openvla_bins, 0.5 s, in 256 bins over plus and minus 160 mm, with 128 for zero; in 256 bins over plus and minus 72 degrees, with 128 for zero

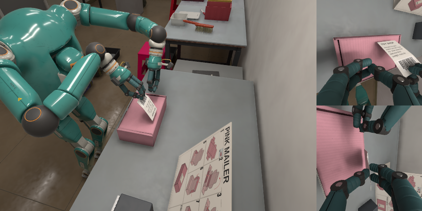R -76 -40 799, 64 65 41, 72 -33 -61, 0, tips 0 -6 146, 12 7 147, -12 8 146. L -29 -78 886, -12 95 30, -32 25 -91, 0, tips 0 6 144, 12 -3 146, -12 -3 145. Base. Camera 726, -3 -71 -70

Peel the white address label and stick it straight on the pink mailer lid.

121 144 148 130 128 127 0 128 128 128 128 128 128 128 128 128 128 132 127 128 128 128 0 128 128 128 128 128 128 128 128 128 128 128 128
